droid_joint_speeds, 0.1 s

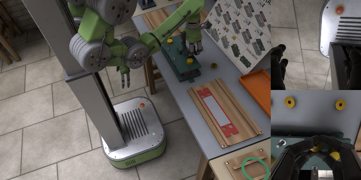R joints -18 -42 86 63 129 136 -127, 396 -97 883, 0 0 -100, 6 -100 0, 0, tips 19 2 143, 18 13 145, -18 4 146, -18 -8 147. L joints -17 -37 9 75 17 -74 129, 66 215 526, -24 12 -96, -2 -99 -12, 126, tips 18 74 147, 18 -74 147, -18 -74 147, -18 74 147. Torso joints 716. Base. Camera 22 -769 1601, 7 62 -78, 94 -29 -15

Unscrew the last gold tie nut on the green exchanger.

[0.00, -0.12, 0.23, -0.19, 0.08, -0.13, -1.98, 1.00, 0.000, 0.095, -0.062, 0.000, -0.140, -0.092, 0.000, -0.126, -0.109, 0.000, 0.129, -0.109, 0.00, -0.04, 0.02, 0.05, 0.02, -0.04, 0.02, 0.00, 0.000, 0.000, 0.000, 0.000, 0.000, 0.000, 0.000, 0.000, 0.000, 0.000, 0.000, 0.000, -0.011, 0.000, 0.000, 0.00]
